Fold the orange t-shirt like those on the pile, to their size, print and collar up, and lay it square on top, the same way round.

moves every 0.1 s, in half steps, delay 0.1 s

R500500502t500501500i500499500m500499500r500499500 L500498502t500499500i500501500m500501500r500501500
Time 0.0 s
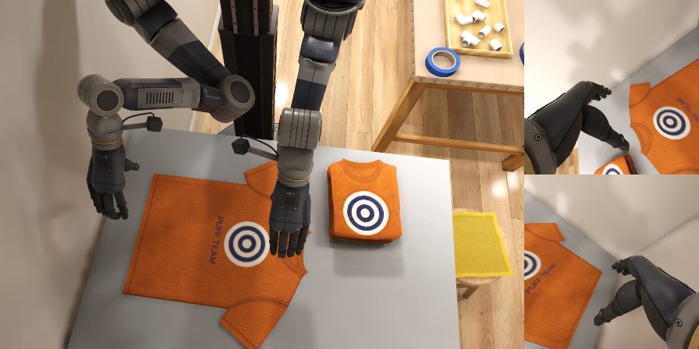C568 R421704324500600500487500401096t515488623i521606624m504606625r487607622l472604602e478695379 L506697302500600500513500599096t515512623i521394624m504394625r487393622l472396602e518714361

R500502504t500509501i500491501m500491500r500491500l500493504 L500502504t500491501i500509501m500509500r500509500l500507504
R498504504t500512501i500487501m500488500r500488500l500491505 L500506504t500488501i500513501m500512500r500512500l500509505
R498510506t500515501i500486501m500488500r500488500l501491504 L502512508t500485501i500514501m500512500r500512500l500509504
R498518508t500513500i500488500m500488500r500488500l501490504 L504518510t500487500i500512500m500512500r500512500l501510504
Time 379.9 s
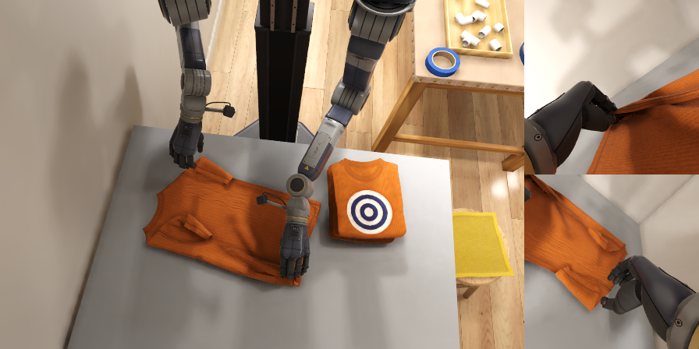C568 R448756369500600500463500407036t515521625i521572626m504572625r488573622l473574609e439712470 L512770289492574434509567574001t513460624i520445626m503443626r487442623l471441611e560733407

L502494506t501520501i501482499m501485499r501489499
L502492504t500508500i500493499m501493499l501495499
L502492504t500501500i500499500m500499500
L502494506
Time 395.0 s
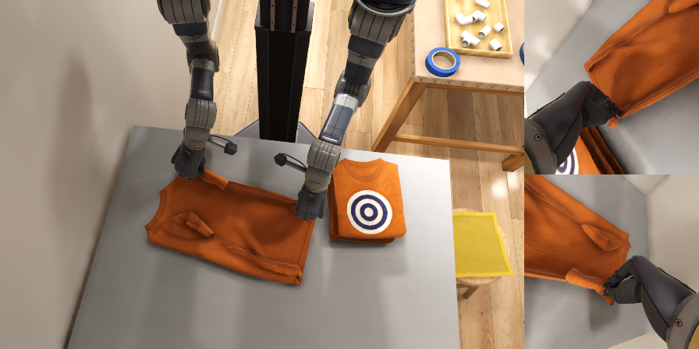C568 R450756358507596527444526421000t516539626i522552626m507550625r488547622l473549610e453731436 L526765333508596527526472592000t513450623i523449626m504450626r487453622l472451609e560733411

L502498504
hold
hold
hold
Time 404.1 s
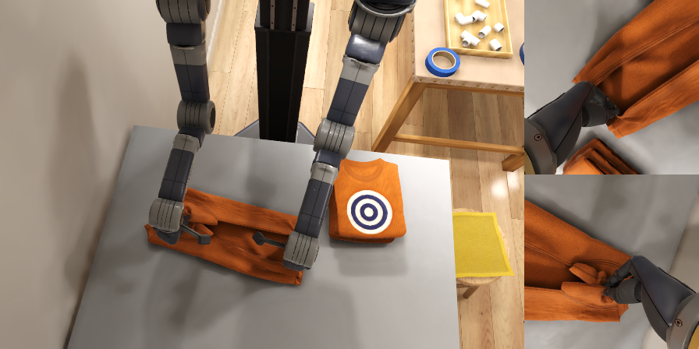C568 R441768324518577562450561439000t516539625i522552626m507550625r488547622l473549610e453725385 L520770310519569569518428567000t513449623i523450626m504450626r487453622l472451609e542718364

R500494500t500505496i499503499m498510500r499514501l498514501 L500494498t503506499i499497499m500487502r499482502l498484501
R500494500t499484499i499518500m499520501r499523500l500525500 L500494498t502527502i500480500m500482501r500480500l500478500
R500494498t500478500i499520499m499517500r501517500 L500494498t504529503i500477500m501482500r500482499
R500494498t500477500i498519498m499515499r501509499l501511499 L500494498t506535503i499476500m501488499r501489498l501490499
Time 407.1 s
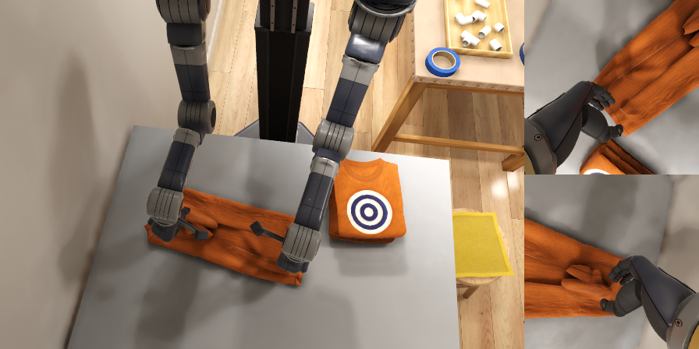C568 R440758322517583552442552437045t515517624i521577625m504577626r488577622l473580609e453726387 L516756306522578559533437571046t515483624i521423625m504423625r488423622l472421609e541717363

R502480508490508506500 L470480491490514510500
R502484508490508506500 L466482489488514509500
R504490508488508505500 L460484488488514509500
R504492508488508507500 L454486488487516511500
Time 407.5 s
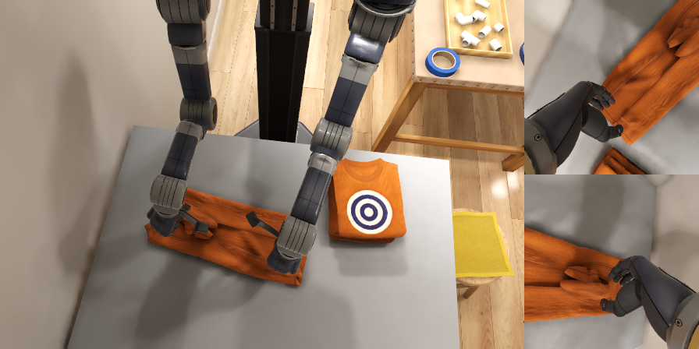C568 R440754324516588544436544436045t515517624i521577625m504577626r488577622l473580609e454727391 L509752303522584549545447572046t515483624i521423625m504423625r488423622l472421609e539716363

R506492508488508507500 L453488486487516511500
R510492508488508507500 L452490488487516511500
R512494511488508507500 L452492488485516511500
R514494511488508507500 L454494490485516511500
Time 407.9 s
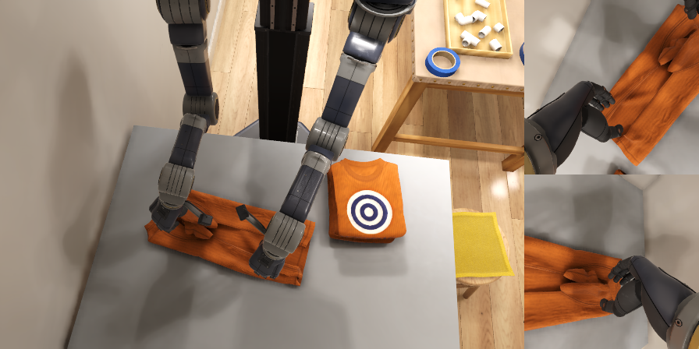C568 R442753325513593534430533437045t515517624i521577625m504577626r488577622l473580609e455729396 L498750299520590538558458570046t515483624i521423625m504423625r488423622l472421609e537715362

R516494509488510505500 L456494492485516511500
R518494509486510505500 L456496492485516511500
R520494511486508507500 L458498492487514511500
R522494511488508507500 L458500494487514511500
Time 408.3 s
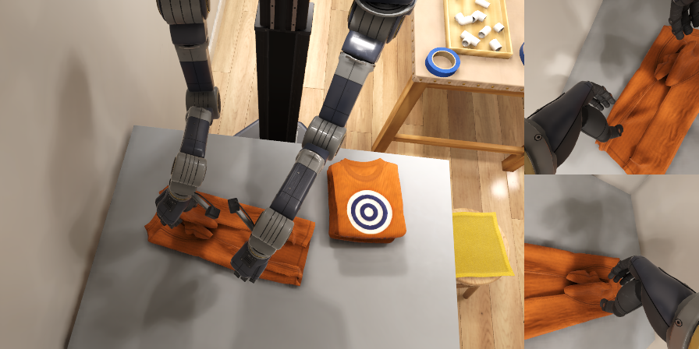C568 R445752326511597523424523439045t515517624i521577625m504577626r488577622l473580609e456731402 L487750296516595526569470566046t515483624i521423625m504423625r488423622l472421609e535715363

R524494511488508505500 L458500494488516509500
R526496511488508505500 L458500494488514509500
R526498511490508506500 L458500494487514511500
R526496511490506506500 L460500496488514509500
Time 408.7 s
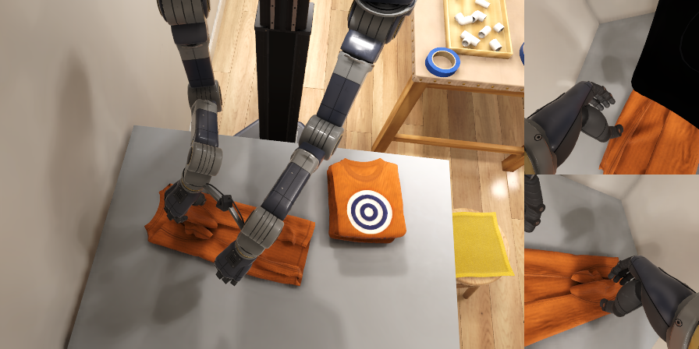C568 R450751328507599513420514442045t515517624i521577625m504577626r488577622l473580609e456732406 L477750294511598516578482560046t515483624i521423625m504423625r488423622l472421609e533714363

R524496511490506506500 L462500496490512510500
R524498509492506506500 L468500497490510508500
R522500509492506504500 L472502499490510508500
R518500507494504504500 L476502499492510508500
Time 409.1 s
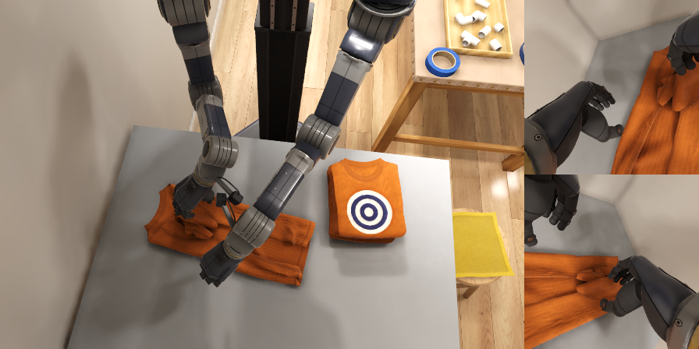C568 R455751329503600506417506445045t515517624i521577625m504577626r488577622l473580609e456733410 L469750292506600507584492553046t515483624i521423625m504423625r488423622l472421609e531713363

R516498507494504504500 L480502501494508506500
R514498507494504502500 L484500501494506506500
R510500504496502502500 L488500501496504504500
R508500504498502502500 L494500500498504502500
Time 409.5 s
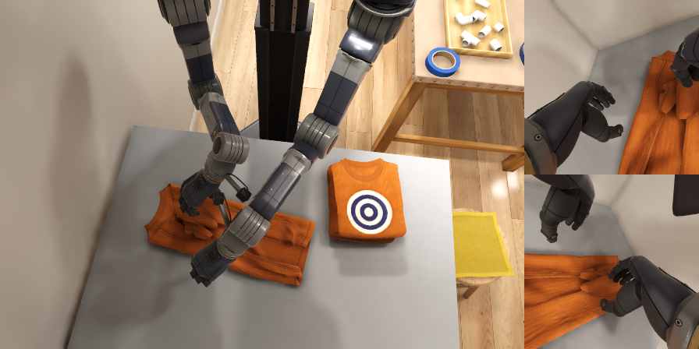C568 R458751330501600501415502448045t515517624i521577625m504577626r488577622l473580609e456733411 L464751292502600502588498548046t515483624i521423625m504423625r488423622l472421609e531713364

L496500500498502502500
hold
hold
hold
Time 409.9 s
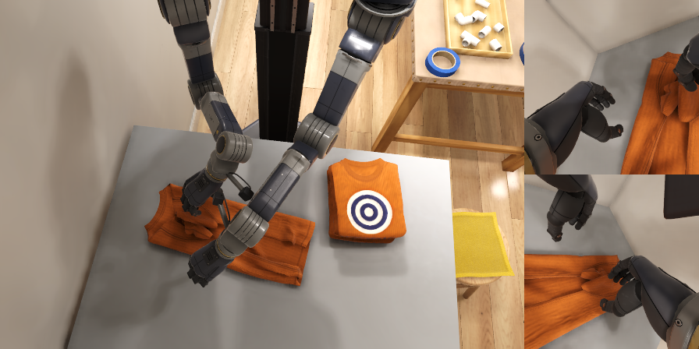C568 R459751330501600501414501448045t515517624i521577625m504577626r488577622l473580609e456733411 L463751292501600501588499547046t515483624i521423625m504423625r488423622l472421609e531713364

B500500496
B501501484
B503502468
L500498502 B504504454
B505504443
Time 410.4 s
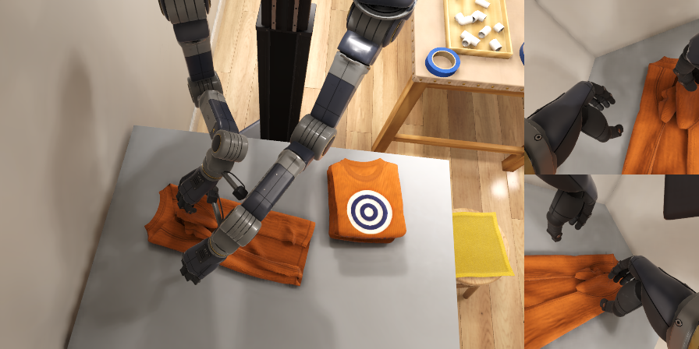C568 R452751333501600501411501454045t515517624i521577625m504577626r488577622l473580609e455733415 L454751294501600501591499541046t515483624i521423625m504423625r488423622l472421609e525713361

B506504436
R502498502 B506505434
B505505437
B505504444
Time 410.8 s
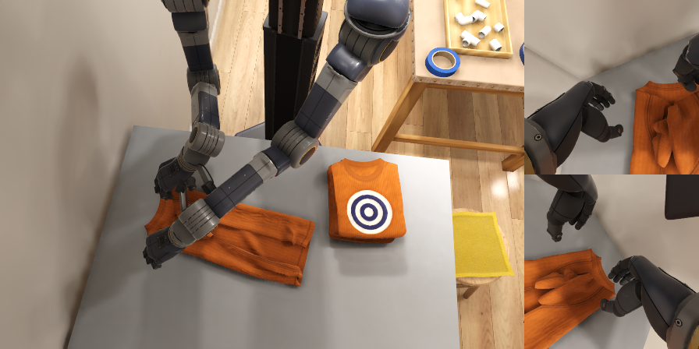C568 R435751343501600501404501473045t515517624i521577625m504577626r488577622l473580609e454733423 L429751305501600500597499522046t515483624i521423625m504423625r488423622l472421609e512713356

B504503455
B502502470
B501501487
hold
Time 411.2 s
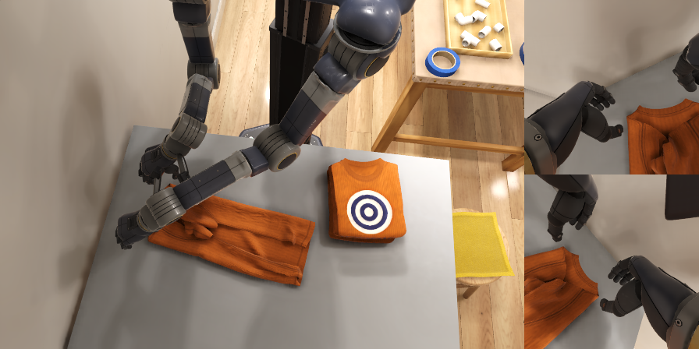C568 R426751351501600500401501484045t515517624i521577625m504577626r488577622l473580609e454733427 L416751314501600500599499510046t515483624i521423625m504423625r488423622l472421609e505713355

hold
hold
hold
hold
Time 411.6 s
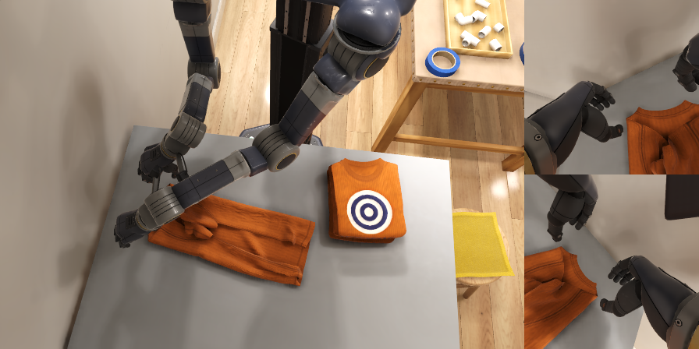C568 R426751351501600500401501484045t515517624i521577625m504577626r488577622l473580609e454733427 L416751314501600500599499510046t515483624i521423625m504423625r488423622l472421609e505713355

R502502502t500505500i500496500m500495499r500495500l500496500 L502500502t500495500i500505500m500505500r500505500l500505500
R502504502 L502504502
R500508502500502500500t500501500i500501500m500499500l500496500 L502508502500498500500t500499500i500501500m500501500
R500512502500504500500t500510499i500496500m500498500l500498500 L502512502t501489498i500505499m500502499
R500516502500506500500t500501500i500498500m500499500 L500516502500498500500t500499500i500501500m500501500
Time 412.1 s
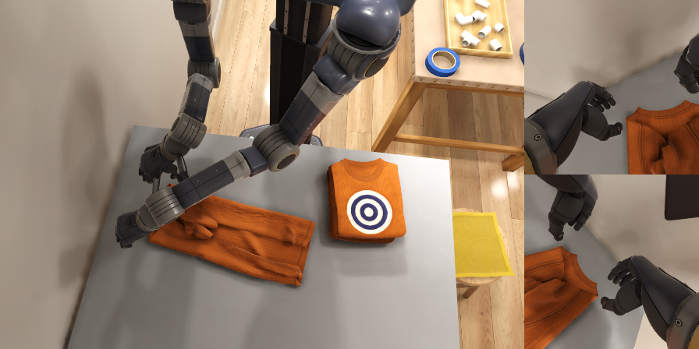C568 R426753351501600500401501485038t515521624i521575625m504573625r488573622l473576609e454733427 L416753314501600500599499511039t515480624i521426625m504426625r488427622l472426609e506714355

R500518502500506500500t500509498i500494499m500497499 L500518502t500492499i500505500m500503500
R500520502500506502500t500496500i500500501m500500501 L500520500500496502500t499504501i500499500m500501500
R500524502500506502500t500496501i500501501m500500501 L500522502i500499500
R498524502498506500500 L500524502498496500500
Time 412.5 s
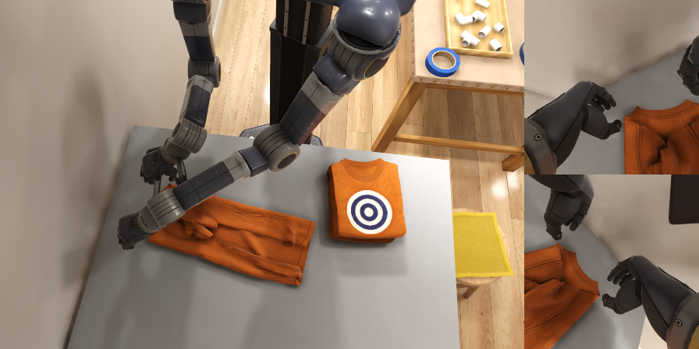C568 R426757351500600500401500490031t515525623i521571625m504572625r488572622l472575609e455733428 L416758314500600501599499513031t515475624i521430625m504428625r488427622l472426609e506714356

R498526502500506500500 L500524502t500502500
R498526502500506500500 L500526502500496500500
R500526502500508500500 L500526502
R500526502500508500500 L502526502500496500500
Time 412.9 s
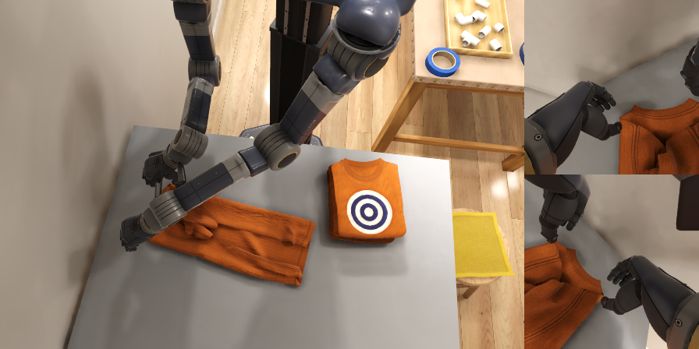C568 R425763352501600500400501495035t515521625i521572626m504572626r488572622l472575609e455733429 L415763314501600500599499516035t515478624i521428625m504428625r488427622l472426609e506715356

R500524502500506502500 L502522500
R500522502500506502500 L500520500500498502500
R500518502 L500518500500496502500
R498514502498504500500 L502516502
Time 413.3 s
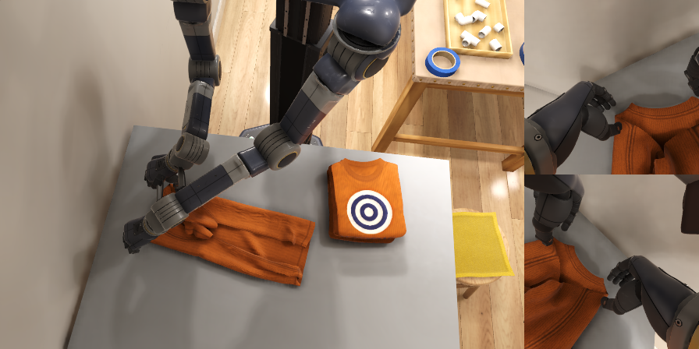C568 R425769352500600500400500500035t515521625i521572626m504572626r488572622l472575609e455733429 L415769314500600500598500518035t515478624i521428625m504428625r488427622l472426609e506715357

R498514502 L502512502
R500510502500502500500 L500508502
R502504502 L500504502498498500500
R502500500500502500500
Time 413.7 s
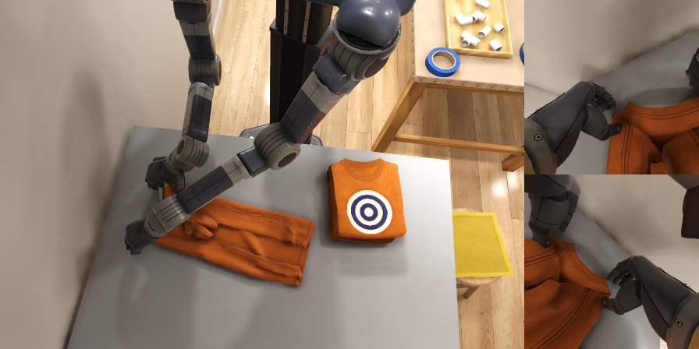C568 R424772352500600500400500502035t515521625i521572626m504572626r488572622l472575609e455733430 L415772314500600500598500519035t515478624i521428625m504428625r488427622l472426609e506715357

hold
L502498500
hold
hold
R502502502 L502500500
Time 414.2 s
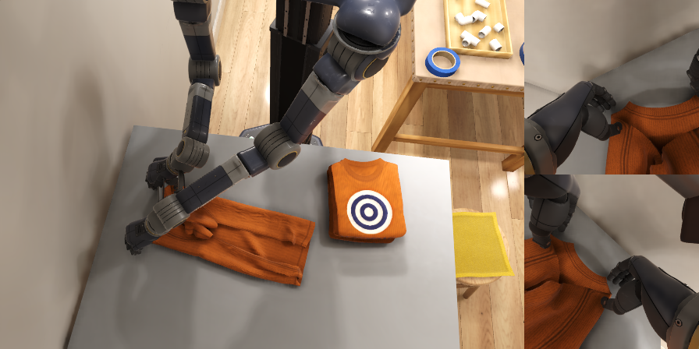C568 R424772352500600500400500503035t515521625i521572626m504572626r488572622l472575609e455733429 L415772314500600500598500520035t515478624i521428625m504428625r488427622l472426609e506715357

L502502502
R502502502 L502502502
L502504502
R500502500 L502504500
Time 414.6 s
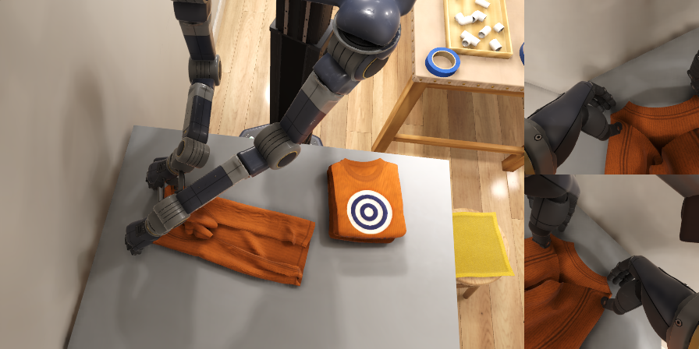C568 R424772352500600500400500503035t515521625i521572626m504572626r488572622l472575609e455733430 L415773314500600500598500520035t515478624i521428625m504428625r488427622l472426609e506715357

R500502500 L502504500
R502502500 L502506502
L502506502
R502502502 L502506502
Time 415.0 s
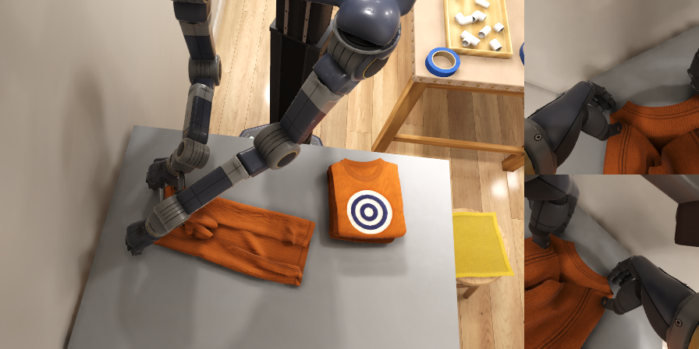C568 R424773352500600500400500503035t515521625i521572626m504572626r488572622l472575609e455733429 L415774314500600500598500520035t514479624i521428625m504428625r488427622l472426609e506715357

hold
R500502500t500501500
R500502500
Lt501499500
R502504502 L504506502
hold
Lt501499501
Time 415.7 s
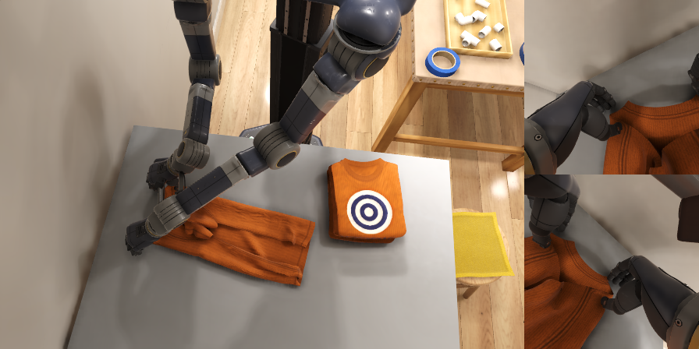C568 R425774352500600500400500503035t515522625i521572626m504572626r488572622l472575609e455733430 L414774314500600500598500520035t515479624i521428625m504428625r488427622l472426609e506715357

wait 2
Rt500505500i500494500m500495500r500496500l500496500 Lt501495500i500503500m500503500r500505500l500504500
Ri500493500m500494500r500495500 Lt500493499i500504500m500504500l500505500
Rt500506500i500493500m500494500r500495500l500495500 Li500504500m500504500r500506500l500505500
Rt500506500i500493500m500494500r500495500l500495500 Lt500494499i500504500m500504500r500506500l500505500
